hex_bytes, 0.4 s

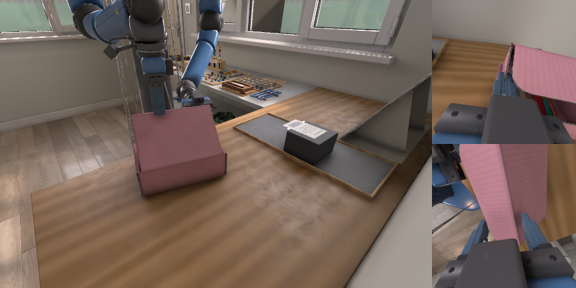R -154 207 532, -3 100 2, 32 2 -95, 65. L -25 285 575, 38 17 -91, -92 -3 -39, 2. Base. Camera 1158, 0 53 85, 100 0 0

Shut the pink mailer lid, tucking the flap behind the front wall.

8307FA88E8188237D14EE800800800800800800FEB800800800
